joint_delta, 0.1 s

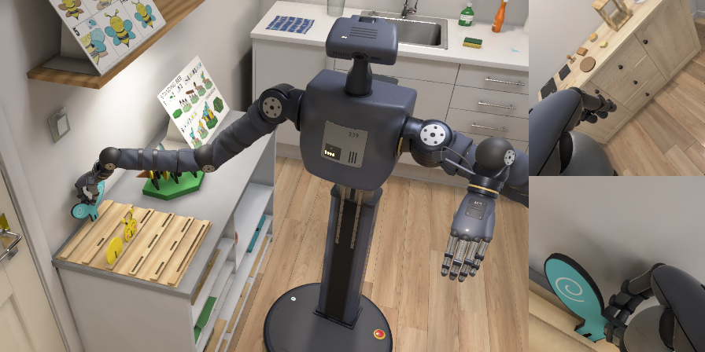R joints 12 40 45 60 1 -65 28, 355 -797 89, 0 0 -100, 21 -98 0, 3, tips 16 40 123, 23 58 125, 6 58 124, -10 42 56, -22 41 51. L joints 56 79 -17 125 83 -98 38, 422 358 457, 0 0 -100, -100 0 0, 96, tips 15 12 123, 21 -106 124, 4 -106 125, -13 -107 122, -28 -104 102. Torso joints 791. Base. Camera 1286 347 1223, -71 -36 -60, -46 89 2

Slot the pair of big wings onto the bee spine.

R499502502510502489498497t500506498i500497499m500497499r499500500l500500500 B500500500
